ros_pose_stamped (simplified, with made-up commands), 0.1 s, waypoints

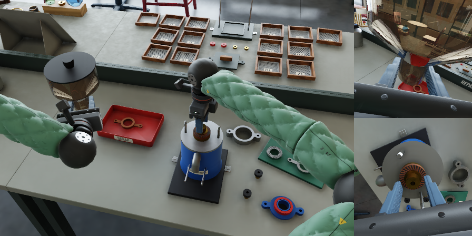R 814 -144 224, 0 0 -100, 100 -7 0, 42. L 669 180 371, 86 48 -16, 49 -87 0, 47. Base. Camera 103 -318 1016, 65 24 -72, 31 -95 -4
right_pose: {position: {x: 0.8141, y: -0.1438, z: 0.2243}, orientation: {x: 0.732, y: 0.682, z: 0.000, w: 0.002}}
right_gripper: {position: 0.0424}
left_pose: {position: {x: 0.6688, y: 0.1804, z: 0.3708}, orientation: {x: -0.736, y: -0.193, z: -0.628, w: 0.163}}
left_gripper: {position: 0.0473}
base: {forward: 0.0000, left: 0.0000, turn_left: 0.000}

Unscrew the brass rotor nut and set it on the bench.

right_pose: {position: {x: 0.8139, y: -0.1424, z: 0.2113}, orientation: {x: 0.727, y: 0.687, z: -0.001, w: 0.000}}
left_pose: {position: {x: 0.6689, y: 0.1801, z: 0.3709}, orientation: {x: -0.736, y: -0.193, z: -0.628, w: 0.163}}
left_gripper: {position: 0.0374}
base: {forward: 0.0000, left: 0.0001, turn_left: 0.001}
